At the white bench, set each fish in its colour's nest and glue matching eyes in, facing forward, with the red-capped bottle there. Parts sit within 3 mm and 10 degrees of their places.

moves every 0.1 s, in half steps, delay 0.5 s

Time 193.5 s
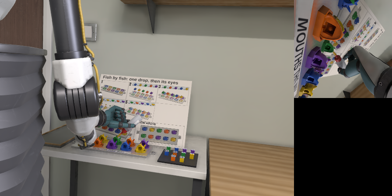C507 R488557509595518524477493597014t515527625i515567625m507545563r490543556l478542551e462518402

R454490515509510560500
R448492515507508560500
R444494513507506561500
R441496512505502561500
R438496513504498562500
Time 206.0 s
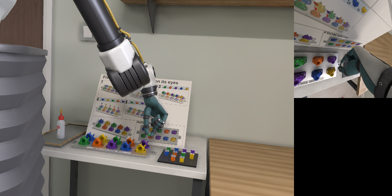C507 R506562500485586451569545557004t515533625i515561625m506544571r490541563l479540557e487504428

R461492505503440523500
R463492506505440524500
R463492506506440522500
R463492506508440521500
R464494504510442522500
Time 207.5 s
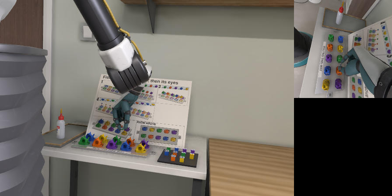C507 R480559506516593468420531551004t515533625i515561625m506544571r490541563l479540557e487503432

R494518499
R496510498502498501500
hold
hold
hold
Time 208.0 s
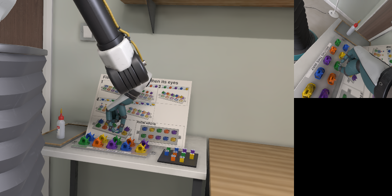C507 R474563507511599490403513519004t515533625i515561625m506544571r490541563l479540557e487503432

hold
hold
R501496498
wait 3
R499500502487504501500
R499504506473506502500
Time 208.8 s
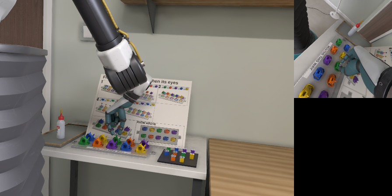C507 R474566507510599492402512517004t515533625i515561625m506544571r490541563l479540557e486504432

R497506512466506503500
R496506509467504506500
R498502504479502504500
R498500499
R500500496
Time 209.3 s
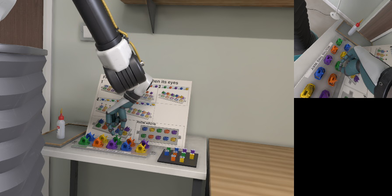C507 R474566507510599489402512518004t515533625i515561625m506544571r490541563l479540557e485503434

R497500497
hold
R497498501
R497496501504500502500
R498496499507500503500
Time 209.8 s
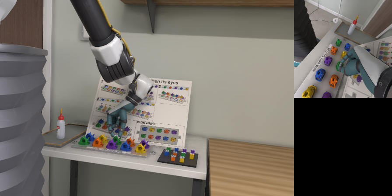C507 R474568508506594467403513518004t515533625i515561625m506544571r490541563l479540557e476498449

R501498494515502506500
R502498490520502509500
R503496488524500510500
R502496490524500510500
R501496494517500507500
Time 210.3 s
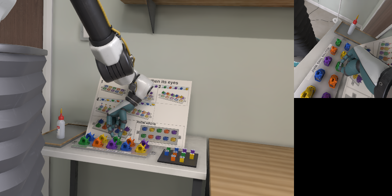C507 R474568508506595469402512518004t515533625i515561625m506544571r490541563l479540557e476498449

hold
hold
hold
hold
hold
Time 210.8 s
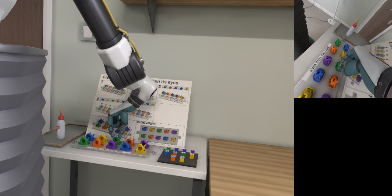C507 R474569507499599486402501520004t515533625i515561625m506544571r490541563l479540557e484501438

R500498496511500505500
R499498493518500510500t500502500i500498500
R501498492515500506500t500501500i500499500
Rt500499500i500501500
Rt500497500i500503500
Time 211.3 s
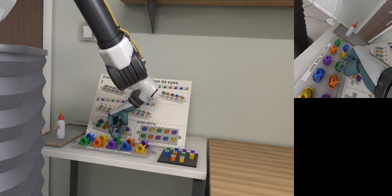C507 R474569508498599487402500520004t515533625i515561625m506544571r490541563l479540557e486501436

Rt500496500i500504500
hold
Rt500497500m500500501r500500501l500500501
Rm500500502r500500502l500500502
hold
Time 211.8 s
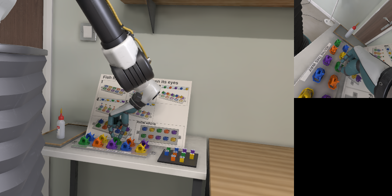C507 R474569507494600497402495520006t515532625i515562625m506544571r490541563l479540557e490501432

Rm500500502r500500502
Rl500500501
Rm500500502r500499501
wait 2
R499490497
R496482498498502499500t500495500i499505500
R488470502496510500500t500489500i499511500
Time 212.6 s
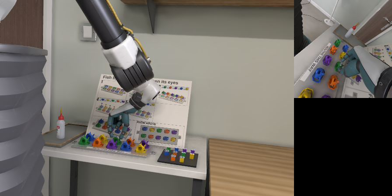C507 R474569507494600496402495520012t515528625i515566626m507544574r490540566l478539559e490501432

R476464505492522503500
R459466509489536506500i500507500
R445474511485546511500
R436482512483552515500
R432486512481554518500
R432488512482554523500
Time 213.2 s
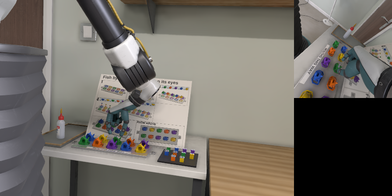C507 R474566507494600495403495523018t515524625i515570626m507544575r490540566l478539559e491501431

R433490510483554525500
R438492508484552528500
R439494507482550532500
R441494505481548533500
R442492504481546535500
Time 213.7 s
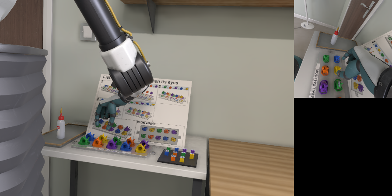C507 R458560510478596486423491563029t515517625i515577626m507544575r490540566l478539559e489504426

R445492503481544535500
R445492503482544538500
R447492502482542538500
R454492500483536536500
R465494500486526529500
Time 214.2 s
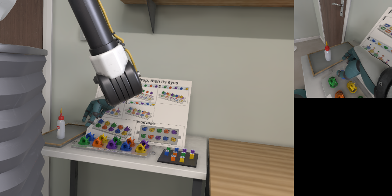C507 R442558513447584488461488591029t515517625i515577626m506544575r490540566l478539559e483510419

R477496499491518520500
R487496499496510509500
hold
hold
hold
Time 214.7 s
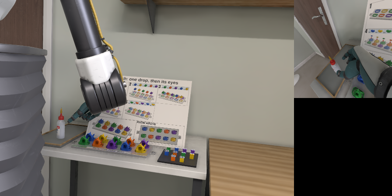C507 R429556514423564498495496600029t515517625i515577626m506544575r490540566l478539559e475514411

hold
hold
R496500500
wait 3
R494504499
R487512499
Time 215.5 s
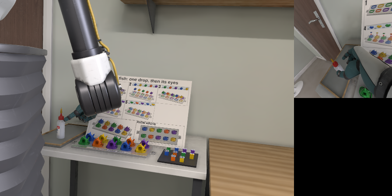C507 R426556514418557503503500600029t515517625i515577626m506544575r490540566l478539559e472516409

R480522500
R476530501500500500500
R473532502
R474530500
R480522500
R487514499
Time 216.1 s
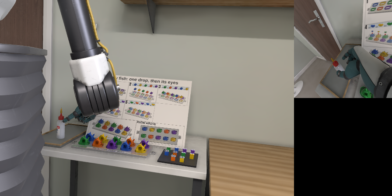C507 R425557514418556503503500600029t515517625i515577626m506544575r490540566l478539559e471516409

R494506499
hold
hold
Rt500507500i500494500
hold
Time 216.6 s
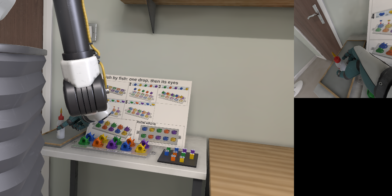C507 R419565514417556503503500600029t515517625i515577626m506544575r490540566l478539559e464517411

Rt500507500i500494500
Rt500506500i500494500
Rt500505500i500494500
Rt500505500i500494500
Rt500502499i500497499
Rt501506498i501493498m500500499r500500499l501500499
